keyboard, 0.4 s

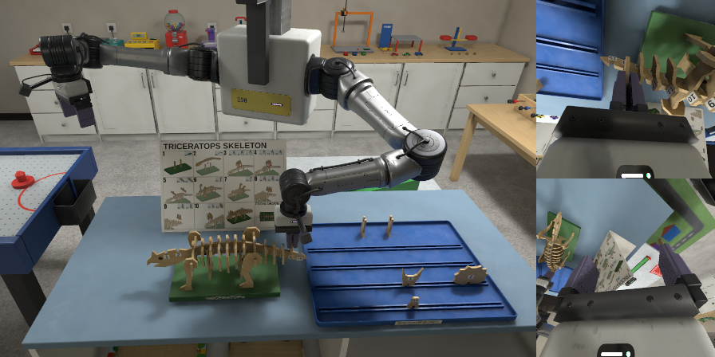R -514 394 935, 0 100 0, -73 0 69, 94. L 67 674 752, 0 100 0, -100 0 -5, 5. Base. Camera 813, 0 53 84, 100 0 0

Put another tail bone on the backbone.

L> f8 x5
